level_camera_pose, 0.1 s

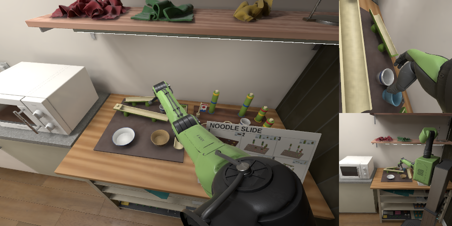R -44 605 703, 30 94 16, -47 0 89, 67, tips 15 5 125, 23 88 126, 6 87 125, -10 40 66. Base. Head -40 45. Camera 693, 0 70 71, 100 0 0
R489651426530594516453500589067t500500500i500500500m500500500r500500500 B500500500 E500500

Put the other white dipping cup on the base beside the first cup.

R489652426530594516454500589068i500501500
